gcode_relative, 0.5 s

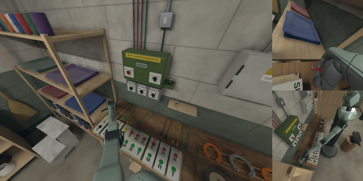R 634 -533 11, -1 -1 -100, 77 -63 0, 0, tips 22 43 128, 24 68 131, 8 53 81, -13 49 72. Base. Head -62 38. Camera 71 -77 839, 37 -70 -62, -88 -47 0

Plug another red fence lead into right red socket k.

G91 G1 X-21.7 Y-17.4 Z77.6 A-3.3 B2.3 C13.0 S0.0
M100 (middle) 0.0 1.1 -3.6
M100 (ring) 0.0 0.8 -2.9
